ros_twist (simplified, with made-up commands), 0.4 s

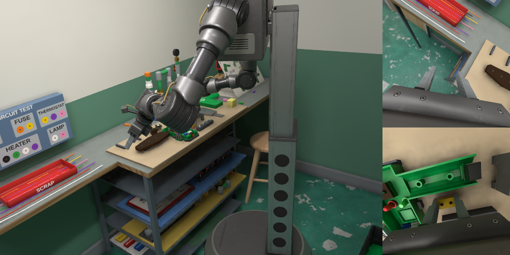R 372 -242 26, 0 0 -100, -40 -92 0, 35. L 480 290 186, 57 0 -82, -1 -100 0, 50. Base. Camera -134 1411 797, 27 -87 -41, -96 -26 -8

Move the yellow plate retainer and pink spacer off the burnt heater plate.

right_twist: {linear: {x: 0.000, y: 0.000, z: 0.000}, angular: {x: 0.00, y: 0.00, z: 0.00}}
right_gripper: {position: 0.048}
left_twist: {linear: {x: 0.000, y: 0.000, z: 0.000}, angular: {x: 0.00, y: 0.00, z: 0.01}}
left_gripper: {position: 0.050}
cmd_vel: {linear: {x: 0.000, y: 0.000}, angular: {z: 0.000}}
